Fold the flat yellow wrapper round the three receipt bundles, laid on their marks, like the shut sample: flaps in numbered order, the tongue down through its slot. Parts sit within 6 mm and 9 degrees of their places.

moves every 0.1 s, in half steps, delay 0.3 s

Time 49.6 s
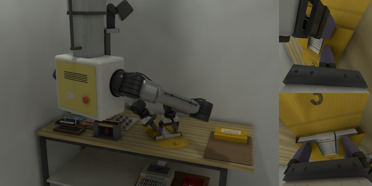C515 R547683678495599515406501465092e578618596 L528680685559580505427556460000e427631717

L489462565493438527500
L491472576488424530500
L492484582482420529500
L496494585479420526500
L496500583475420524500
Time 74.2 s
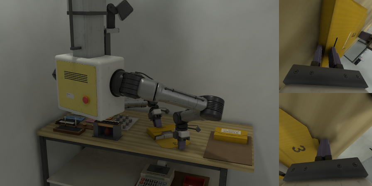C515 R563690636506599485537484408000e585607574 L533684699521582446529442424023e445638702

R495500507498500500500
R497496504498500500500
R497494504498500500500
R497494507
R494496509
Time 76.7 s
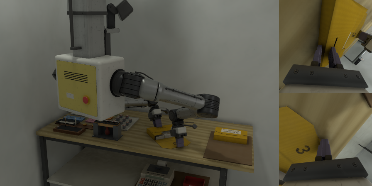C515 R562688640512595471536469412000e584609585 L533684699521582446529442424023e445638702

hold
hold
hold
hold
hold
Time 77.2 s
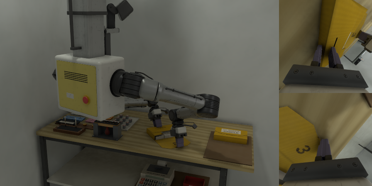C515 R561688640512595471536469412000e584609585 L533684699521582446529442424023e445638702

hold
hold
hold
hold
hold
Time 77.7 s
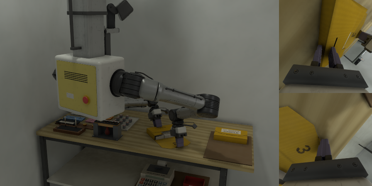C515 R561688640512595471536469412000e584609585 L533684699521582446529442424023e445638702

hold
hold
hold
hold
hold
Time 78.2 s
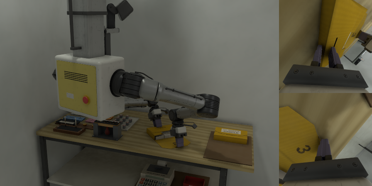C515 R561688640511595471536469412000e584608585 L533684699521582446529442424023e445638702

hold
hold
R498506498500500500500
R498504498
hold
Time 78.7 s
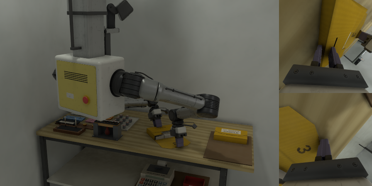C515 R561689640511595472536469412000e584609585 L533684699521582446529442424023e445638702

hold
R500506500496500497500
R500508502493500497500e495502524
R499508504500500500500e498500510
R500506502513500505500e503496482
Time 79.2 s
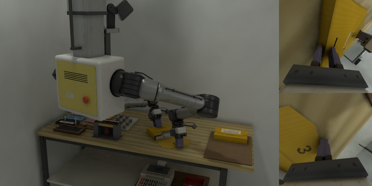C515 R561689640512595470535468412000e583609586 L533684699521582446529442424023e445638702

R500506500521500508500
R500506500523500509500
R500506502526500511500
R500506502532500512500
R498500502530500512500
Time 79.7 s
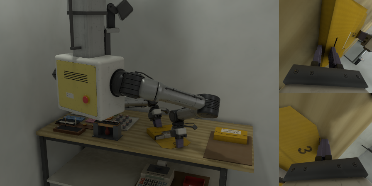C515 R561690641508598480537478409000e584608582 L533684699521582446529442424023e445638702

R497494504523500509500
R497482506524500511500
R496472509532500512500
R496470511532500512500
R494478511528500512500
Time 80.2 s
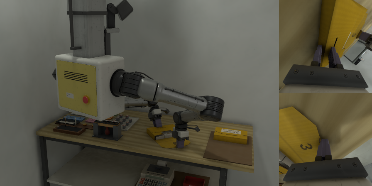C515 R561689641498600504537504407000e585606569 L533684699521582446529442424023e445638702

R493482513527500509500
R493482515525500509500
R490470522519500508500
R486452532511500504500
R479442545504500501500
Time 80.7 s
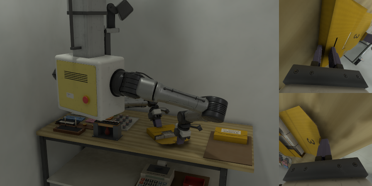C515 R561682643488595529535532412000e584603558 L533684699521582446529442424023e445638702

R477442555494500497500
R474446560487500495500
R474454560483500493500e509488589
R482470541487500493500e505490566
hold
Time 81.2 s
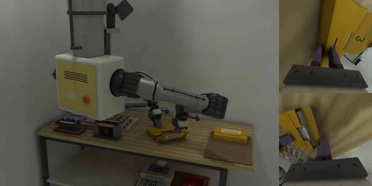C515 R556668654489596527536529411000e586601567 L533684699521582446529442424023e445638702

R498498498
hold
hold
hold
hold
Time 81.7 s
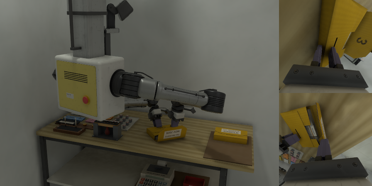C515 R554664659492597521536523410000e587600575 L533684699521582446529442424023e445638702

R502494492
R505488483
R516496462496500499500
R521512443492500498500
R525530436489500496500
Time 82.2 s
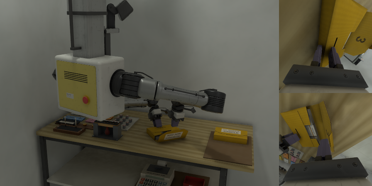C515 R555663658492597521537523410000e587599573 L533684699521582446529442424023e445638702

R522542439487500495500
R521550447489500496500
R517550456491500496500
R509532475
hold
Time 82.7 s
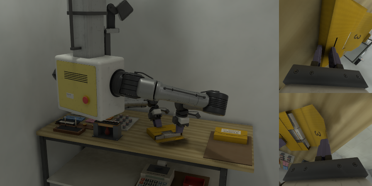C515 R561671643495599512537513408000e586599563 L533684699521582446529442424023e445638702

hold
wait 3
R498522502498500500500
R497544506496500499500
R495546507498500500500
R495534507502500500500
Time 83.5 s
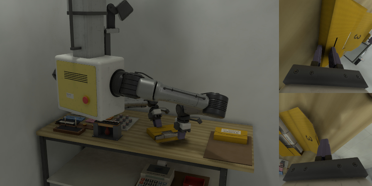C515 R562676640496599510537511408000e586601563 L533684699521582446529442424023e445638702

R493516513509500504500
R492498521515500505500
R488470530519500508500
R482446541519500508500e504484501
R478436549513500505500e506480522
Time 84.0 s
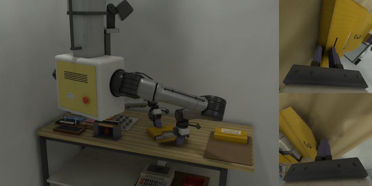C515 R560684643494599513537514408000e585605566 L533684699521582446529442424023e445638702

R478442553504500501500
R478456549494500499500
R484470542491500496500
R489484524493500497500
hold
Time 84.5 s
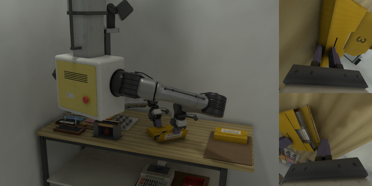C515 R555670656491597523536525410000e586601573 L533684699521582446529442424023e445638702

hold
R501500496
R500500498500500500540
R500504500498500500540
R498510502498500500540
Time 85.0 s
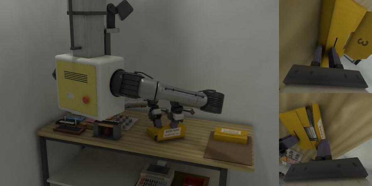C515 R554667660493598519537520409000e586601578 L533684699521582446529442424023e445638702

R497508504498500500540
R497504506500500500540
R496502509504500501540
R493504513507500503540
R493508513509500504540
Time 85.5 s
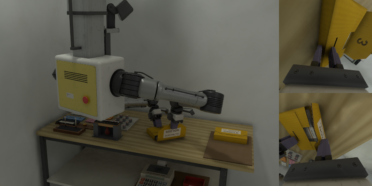C515 R553668661493598518537519409000e586602580 L533684699521582446529442424023e445638702

R494510511511500504540
R494514511515500507540
R494516511517500507540
R494520511519500508540
R494522511521500508500
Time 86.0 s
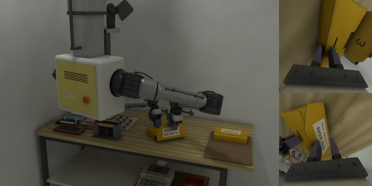C515 R552671665489596527536530411041e585604579 L533684699521582446529442424023e445638702

R493524515521500508500
R492522519521500508500
R490518518519500508500
R493516513513500505500
R495510505507500503500
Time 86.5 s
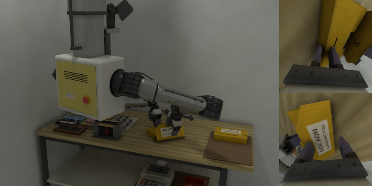C515 R550676669483589543533546418080e584610576 L533684699521582446529442424023e445638702

hold
hold
hold
hold
hold
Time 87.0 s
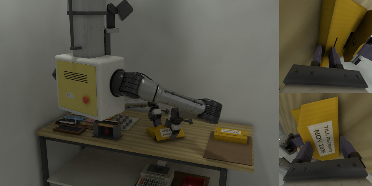C515 R549678671479584551531555422080e583612575 L533684699521582446529442424023e445638702

hold
R498502502
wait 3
R500504498504500501506
R500508498509500504500
R498510500513500507500
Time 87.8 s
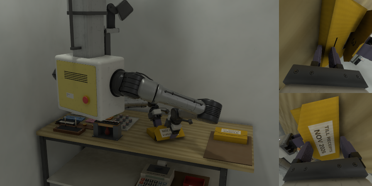C515 R549679672479584551531555422080e583612575 L533684699521582446529442424023e445638702

R497510504515500507500
R497510504513500505500
R497508504511502504500
hold
R500502498502500500500
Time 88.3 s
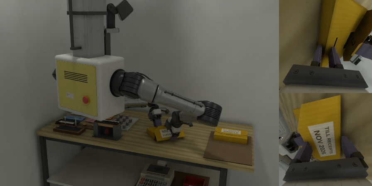C515 R549681673476576560529565429086e582614572 L533684699521582446529442424023e445638702

R500502498
hold
hold
R498502498500500500503
hold
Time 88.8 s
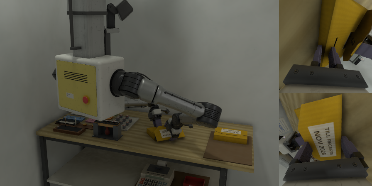C515 R549681673475574563528567431086e582615572 L534684699521582446529442424023e445638702

hold
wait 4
R500500500502500500500
R500502500
R500502500502500500500
hold
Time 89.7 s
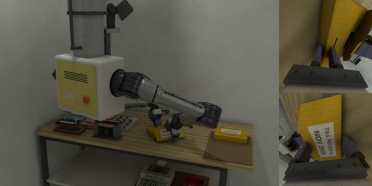C515 R548681673475573563527568432089e582615572 L534684699521582446529442424023e445638702

R498502498
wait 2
R498500500504500503491
R498500500509500504500
R500500500
hold
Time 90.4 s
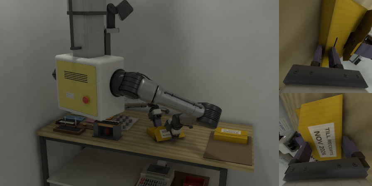C515 R548681673474572564527569433089e582616571 L534684699521582446529442424023e445638702

R497502504
R497498506
R494496509500500500500
R494494509
R495496507500500500500
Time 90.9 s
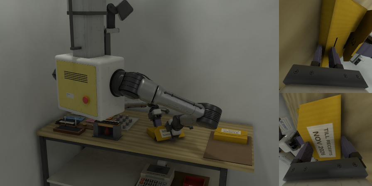C515 R548681673474570566526571435081e582616571 L534684699521582446529442424023e445638702

R497498506
hold
hold
hold
R497498507494500499500
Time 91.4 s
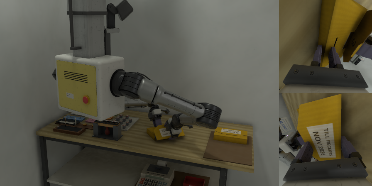C515 R548681674474571566527571434081e582616572 L534684699521582446529442424023e445638702

R494496511487500495500
R493496515483500493500
R493498515479500492500
R493500517473500491500
R493502517472500488500
R493502515474500489500
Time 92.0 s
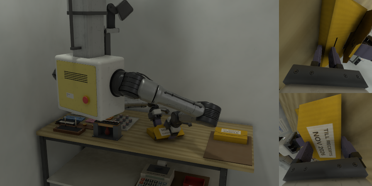C515 R547680676478580555530560426081e582615578 L534684699521582446529442424023e445638702

R494504511474500489500
R494504509476500489500
R494504509481500492500
R497502506491500496500
R498500502496500499500
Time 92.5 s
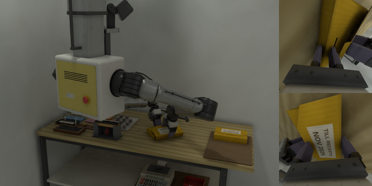C515 R546681679486593535535538414081e581613592 L534684699521582446529442424023e445638702

hold
hold
hold
R498504500494500497500
R498506500487500495500
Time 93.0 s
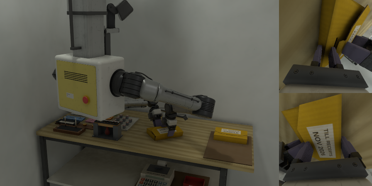C515 R546681680488595529536531412081e580613595 L534684699521582446529442424023e445638702

R498506502487500495500
R497502504489500496500
hold
hold
hold
R498502498498500498500
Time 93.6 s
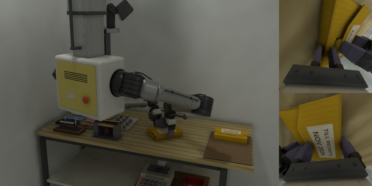C515 R545682681492598520537521409081e579612600 L534684699521582446529442424023e445638702

R498502500496500497500
R498502500494500499500
Re500492510
R497500504
R497500506
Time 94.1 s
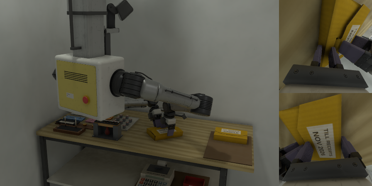C515 R545682681493598518537519409081e579612601 L534684699521582446529442424023e445638702

hold
R498500502500500500500
hold
hold
R497500504
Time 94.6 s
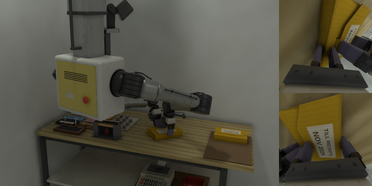C515 R545682682493598516537518409081e579611603 L534684699521582446529442424023e445638702

R497500506
R497500507
R497500507500500500500
R497500507
R497502506498500500500
R497502504496500497500
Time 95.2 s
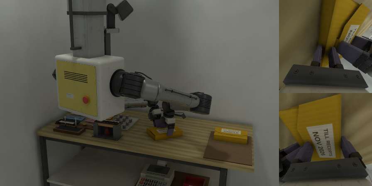C515 R545682682493599516537517409082e578611604 L534684699521582446529442424023e445638702

R497502504494500497500
R497502504494500499500
R497504504494500499500
hold
hold
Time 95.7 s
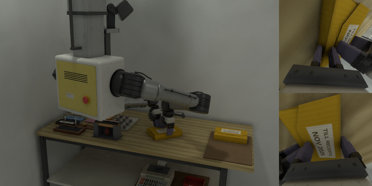C515 R545683683495599512537513408081e578611606 L534684699521582446529442424023e445638702

hold
R501488494500500500513 L495490507502500500540
R503470482 L490470520504500501540
R511454476501500496500 L487450536518498501540
R515444476503500493500 L485444548534496503540
R513436474504500491500 L481438557544496503540e472470539
